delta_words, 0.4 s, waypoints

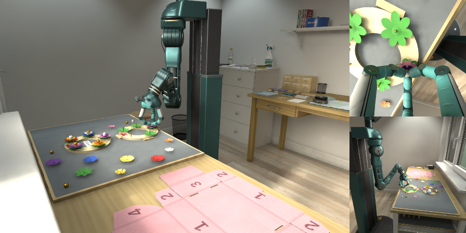R -110 378 1155, 0 100 0, 89 0 46, 8, tips 0 -13 135, 10 6 136, -10 6 136. Base. Camera 416, 0 28 96, 100 0 0

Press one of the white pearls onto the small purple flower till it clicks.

R down 10 close 8t500511493i485490487m515491487 B500500500
